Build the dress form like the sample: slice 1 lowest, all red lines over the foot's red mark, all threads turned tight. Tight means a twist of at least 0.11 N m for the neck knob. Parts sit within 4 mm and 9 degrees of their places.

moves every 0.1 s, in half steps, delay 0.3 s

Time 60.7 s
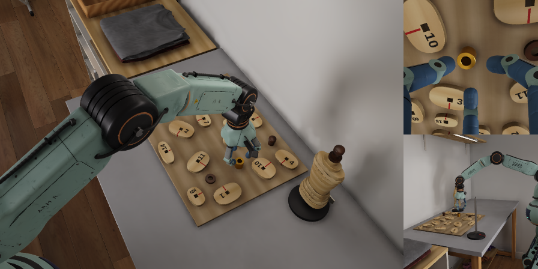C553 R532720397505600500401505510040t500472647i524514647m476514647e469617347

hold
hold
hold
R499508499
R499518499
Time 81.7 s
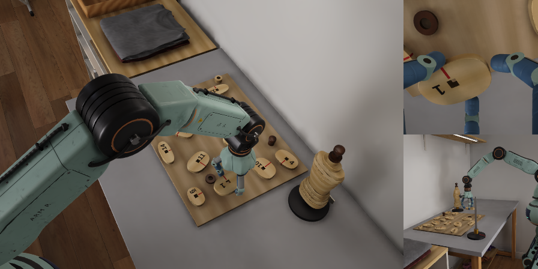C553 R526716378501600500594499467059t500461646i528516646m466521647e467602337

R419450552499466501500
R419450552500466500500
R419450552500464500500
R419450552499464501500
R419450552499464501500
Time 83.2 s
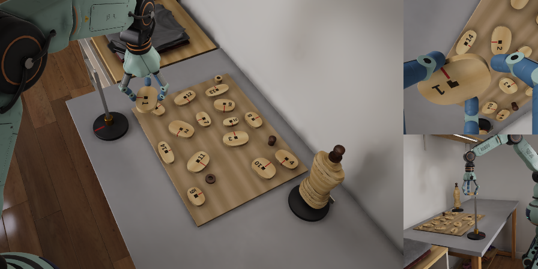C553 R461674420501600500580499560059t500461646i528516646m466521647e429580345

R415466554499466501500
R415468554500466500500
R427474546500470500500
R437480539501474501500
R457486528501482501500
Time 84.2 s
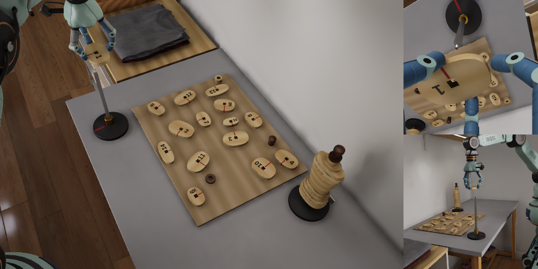C553 R428660442501600500542500591059t500461646i528516646m466521647e415587356

R496510499t500504499m503493499
R490522496i501500500m503494499
R484538496500498497500i501501500
R480548497501498496500m503495499
R484546499t500504500i501501500
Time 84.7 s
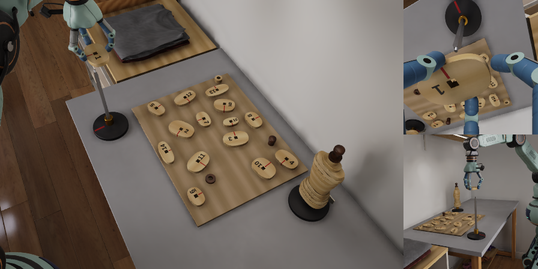C553 R427663442501600500543500590060t500460646i528516646m465521647e415587356

R493538499
R499534499
R500532500499500499500i501500500
R500532500496500496500
R499538501494500494500
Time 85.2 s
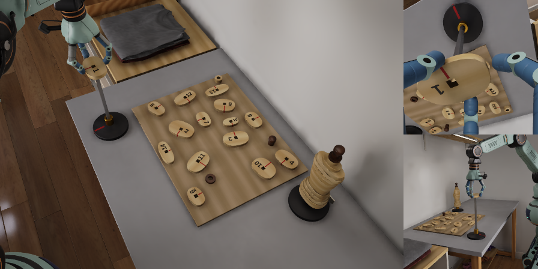C553 R424674441503600501542498591061t500460647i530517646m465521647e414588357

R500542503489500492500
R497542503486500489500m503495499
R497544503483500486500
R499544501483500486500
R499544501481500488500
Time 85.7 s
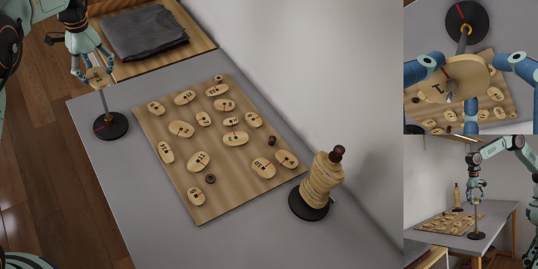C553 R424685441509599492542503591061t500460647i530517646m465521647e412595364

R499544501483500489500
R499554501486500489500
R499564501491500492500
R501574501496500496500
R500582500
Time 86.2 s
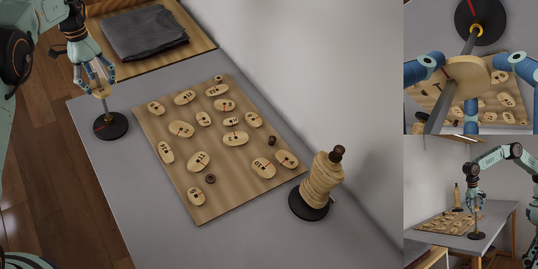C553 R424697441520595476543513589061t500460647i530517646m465521647e408611373

R500586500
R500582500
R501564501
R501548501
R500534500
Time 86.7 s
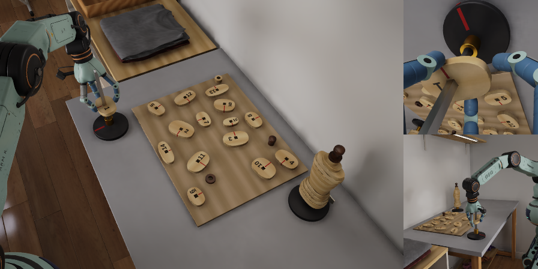C553 R424719441522594474543515589061t500460647i530517646m465521647e408623378

R500522500t500503499m503497499
R500512500t500501500m501499500
Rt500499500i501501500m499501500
Rt500497500i503502500m497502500
Rt500495500i505503500m495502500
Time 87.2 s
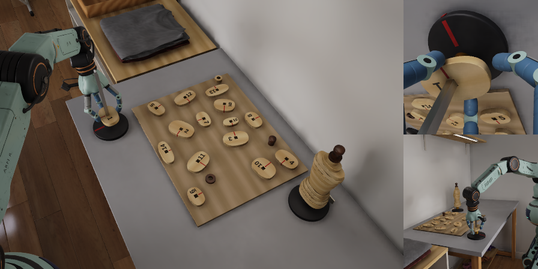C553 R424727441522594474543514589062t500460647i530517646m464521647e408629380

Rt500490500i510506501m491504500
Rt500493500i509505501m495502500
Rm498501500
hold
Ri502501500
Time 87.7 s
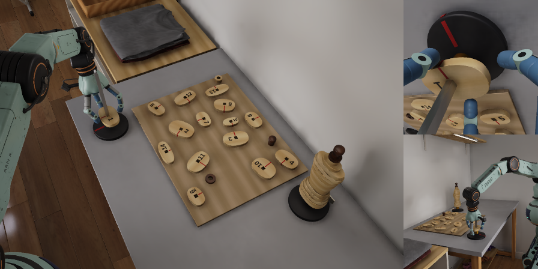C553 R424727441522594474543514589080t500451647i539522647m457525647e408629380

Rt500501500
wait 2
R500490500
R500474500
R500450500
R499428499
R499406499
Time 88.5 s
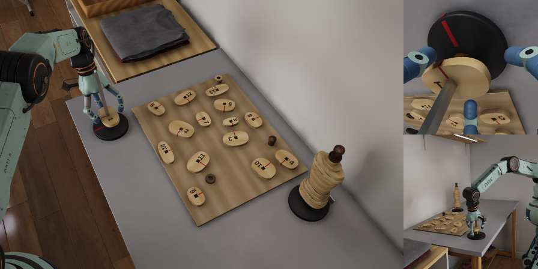C553 R424725442522594475543514589082t500451647i542524647m457524647e408627379

R501394499
R501394499504500504500
R501396499511500508500
R501400496519500515500
R503402494526500519500
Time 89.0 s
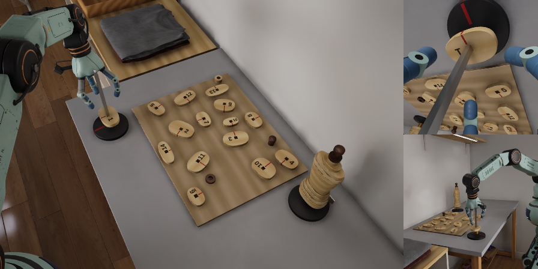C553 R424703442521595475543514589082t500451647i542524647m457524647e408612374

R504404496527500521500
R506400497524498521500
R518404495513498515500
R535416495503494508500i499500500
R568460493499490504500t500503499i496498499m504498499
